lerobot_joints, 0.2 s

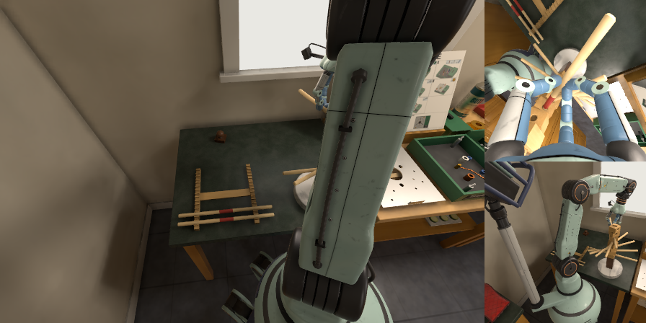R joints 73 13 90 12 89 36, 145 -380 323, -3 27 -96, -38 -90 -24, 5, tips 0 -15 145, 6 6 142, -5 6 143. Torso joints 220. Base. Head -52 51. Camera 22 150 682, 39 -49 -78, -79 -62 0
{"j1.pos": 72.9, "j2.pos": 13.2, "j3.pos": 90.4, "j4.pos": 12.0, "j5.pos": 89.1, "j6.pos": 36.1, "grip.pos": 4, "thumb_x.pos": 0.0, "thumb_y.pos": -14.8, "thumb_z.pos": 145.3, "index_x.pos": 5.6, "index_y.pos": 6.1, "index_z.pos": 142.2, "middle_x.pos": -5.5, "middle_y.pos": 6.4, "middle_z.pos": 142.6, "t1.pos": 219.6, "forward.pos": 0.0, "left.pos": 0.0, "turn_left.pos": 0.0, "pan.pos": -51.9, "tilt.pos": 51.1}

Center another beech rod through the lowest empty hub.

{"j1.pos": 74.1, "j2.pos": 12.1, "j3.pos": 92.4, "j4.pos": 11.5, "j5.pos": 88.8, "j6.pos": 34.8, "grip.pos": 0, "thumb_x.pos": 0.0, "thumb_y.pos": 0.0, "thumb_z.pos": 137.9, "index_x.pos": -6.0, "index_y.pos": -3.2, "index_z.pos": 133.4, "middle_x.pos": 7.0, "middle_y.pos": -4.0, "middle_z.pos": 132.5, "t1.pos": 219.6, "forward.pos": 0.0, "left.pos": 0.0, "turn_left.pos": 0.0, "pan.pos": -51.9, "tilt.pos": 51.1}
